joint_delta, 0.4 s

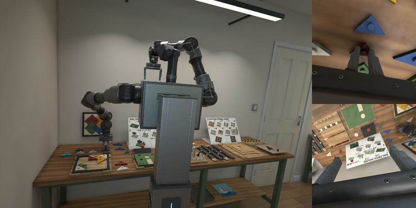R joints 162 -11 -120 82 -44 76 -162, 381 65 1452, 0 0 -100, 0 100 0, 110. L joints 75 48 -118 84 -50 -6 -45, 477 418 824, 0 0 -100, 13 -99 0, 19. Torso joints 862. Base. Camera -903 260 1434, 97 -18 -14, -17 -98 8

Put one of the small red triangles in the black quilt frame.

L506504501509493500503481 B500500500
